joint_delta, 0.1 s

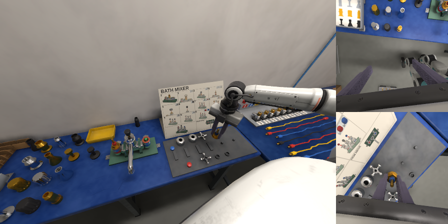R joints 67 91 -78 114 -95 80 -82, 344 -453 98, 0 0 -100, -96 -26 0, 27. L joints 111 80 -81 122 -70 113 -134, 319 360 312, 0 0 -100, 0 -100 0, 128. Torso joints 371. Base. Head -30 40. Camera 144 -42 569, 66 -38 -64, -50 -87 0

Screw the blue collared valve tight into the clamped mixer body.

R578426449513493535584494 L497503498503497496498500 T503 B500500500 E501500
